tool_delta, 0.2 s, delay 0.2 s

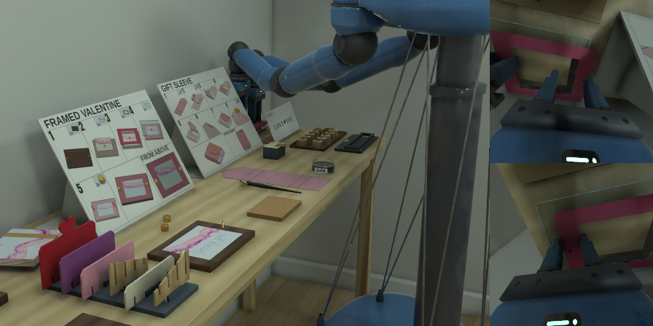R 36 530 2409, 0 100 0, -42 0 -91, 36. L -21 486 2277, 0 100 0, -43 0 -90, 49. Base. Camera 1371, 0 28 96, 100 0 0

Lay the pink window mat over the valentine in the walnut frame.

R504491498500500500496 L500500500 B500500500
